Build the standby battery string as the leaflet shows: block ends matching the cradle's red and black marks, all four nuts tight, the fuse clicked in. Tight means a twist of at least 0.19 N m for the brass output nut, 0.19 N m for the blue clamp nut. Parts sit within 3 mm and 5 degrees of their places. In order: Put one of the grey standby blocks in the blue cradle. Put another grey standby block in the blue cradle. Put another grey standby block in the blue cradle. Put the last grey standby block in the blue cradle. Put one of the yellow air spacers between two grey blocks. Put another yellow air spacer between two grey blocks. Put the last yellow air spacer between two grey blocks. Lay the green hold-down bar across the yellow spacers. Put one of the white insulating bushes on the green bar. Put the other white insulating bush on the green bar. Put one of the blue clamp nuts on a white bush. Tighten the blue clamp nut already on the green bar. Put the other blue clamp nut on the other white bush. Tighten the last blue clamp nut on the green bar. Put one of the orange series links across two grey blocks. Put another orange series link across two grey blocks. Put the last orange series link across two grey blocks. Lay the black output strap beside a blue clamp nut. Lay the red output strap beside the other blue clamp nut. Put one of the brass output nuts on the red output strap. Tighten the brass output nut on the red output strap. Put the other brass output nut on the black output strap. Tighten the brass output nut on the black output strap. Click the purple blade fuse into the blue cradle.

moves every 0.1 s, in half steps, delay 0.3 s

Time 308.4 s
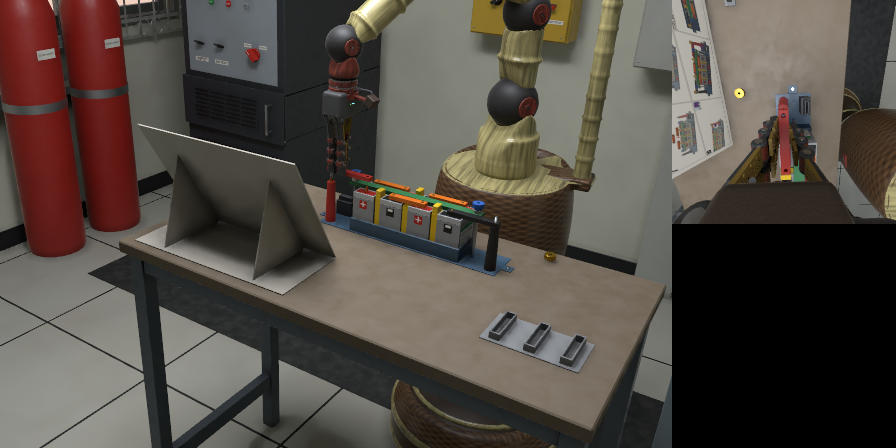C525 R505644633500600500557500582015e589516674

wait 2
R502502501
R500504500500498500500
R500508500
R501508502
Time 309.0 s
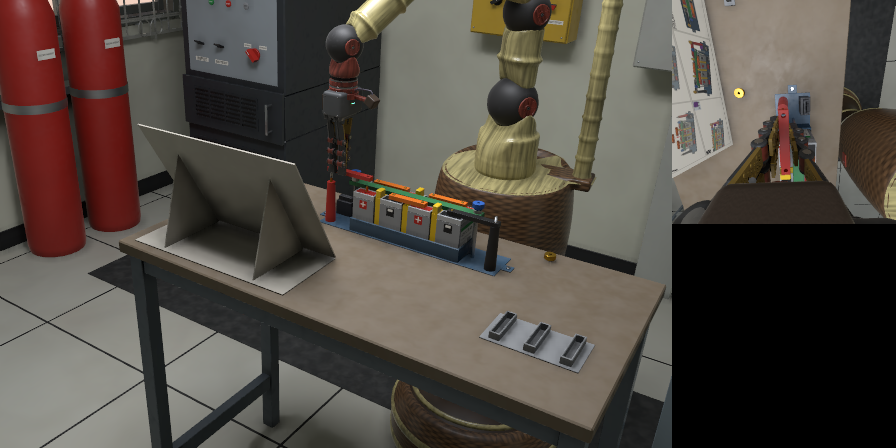C525 R506644633500600500557500582015e589516674

R502508501
R502508501
R502508501
R502508501
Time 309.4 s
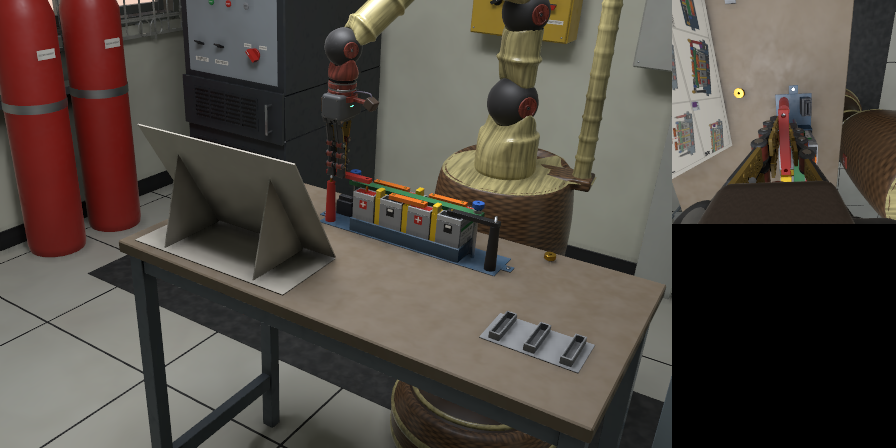C525 R505645633500600500556500583015e587517673

R502508501
R502508501
R502506501
R504508501
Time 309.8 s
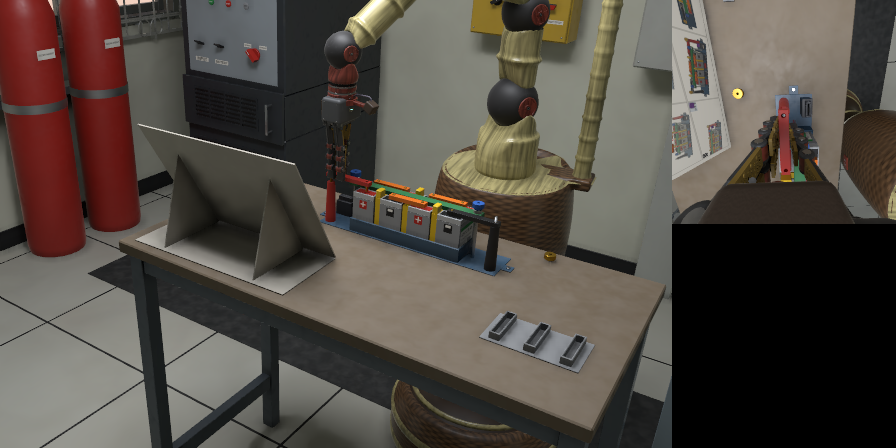C525 R505648633500600500556500583015e586517673

hold
hold
hold
hold
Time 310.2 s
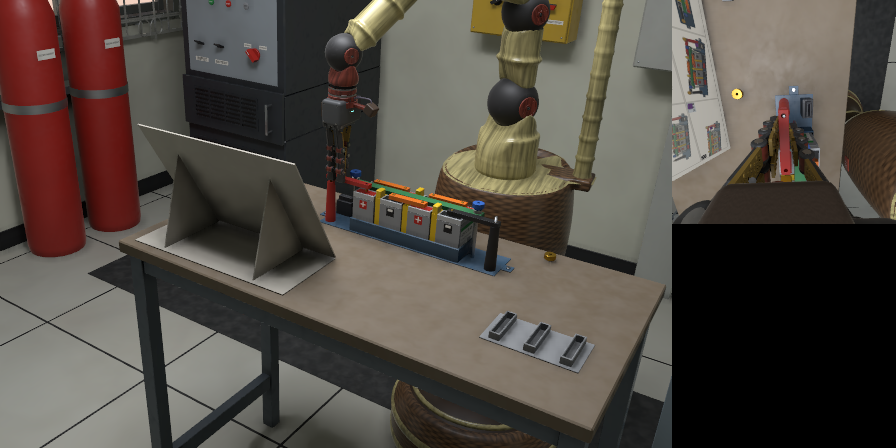C525 R505648633499600500556500583015e586517672

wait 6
R502506501
hold
hold
hold
R505506503
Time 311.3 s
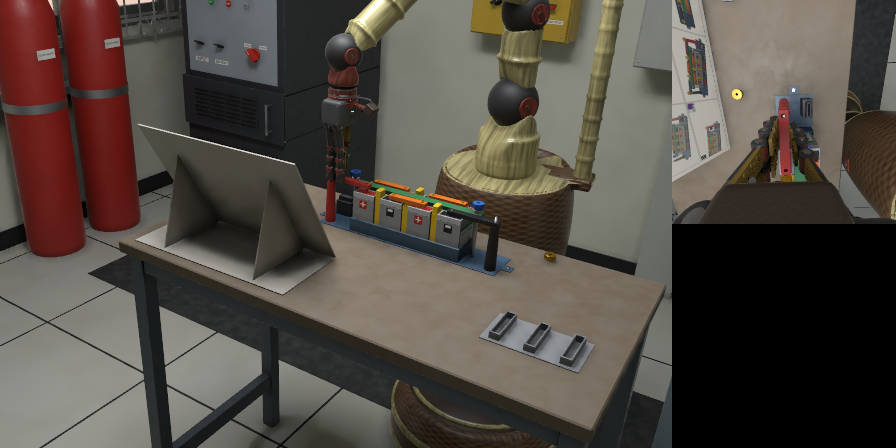C525 R505648633500600500556500583015e586517672

R507508504497498497500
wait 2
R505508505
R507506502
hold
